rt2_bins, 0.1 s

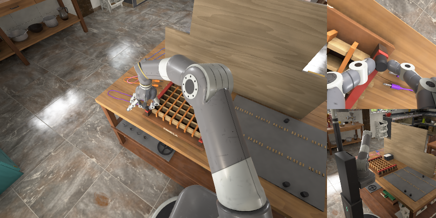R 461 555 114, -2 5 -100, -43 90 5, 18, tips 0 -22 175, 30 107 171, 0 19 177, -30 100 174. Base. Camera 5 192 872, 52 28 -81, 48 -88 0

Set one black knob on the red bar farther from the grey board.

0 128 128 128 128 128 128 223 128 125 128 128 128 128 128 131 129 128 128 128 128 128 128
